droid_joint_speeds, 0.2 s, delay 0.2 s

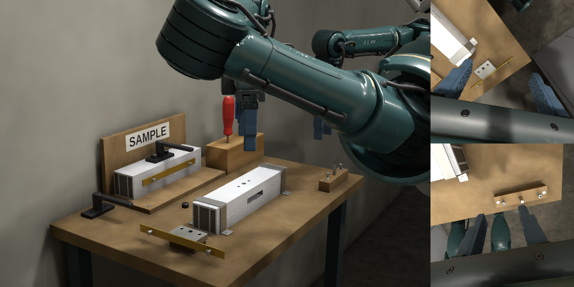R joints 104 60 -96 128 -81 90 -112, 348 -215 142, 0 1 -100, 1 -100 -1, 46. L joints 129 51 -105 127 -61 89 -70, 323 178 229, -1 0 -100, -61 79 0, 82. Torso joints 370. Base. Camera -158 971 497, 54 -79 -29, -82 -57 0

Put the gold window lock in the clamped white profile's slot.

[-0.19, 0.13, -0.12, 0.05, -0.27, -0.16, -0.07, 0.82, -0.36, -0.02, -0.33, -0.28, -0.48, -0.32, 0.83, 0.25, -0.001, 0.000, 0.000, 0.00]
